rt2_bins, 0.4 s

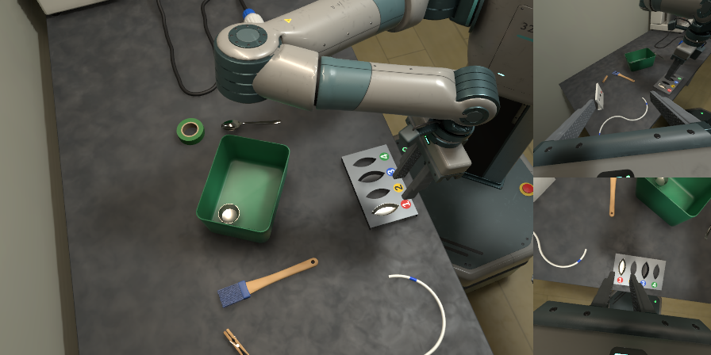R 402 -168 123, 14 -18 -97, -77 -64 0, 34. L 634 55 279, 4 -83 -56, -100 -1 -5, 128. Camera 894 -174 1022, -40 -24 -89, -40 91 -7

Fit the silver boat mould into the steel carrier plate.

0 128 128 129 128 128 128 186 128 128 128 128 128 128 0
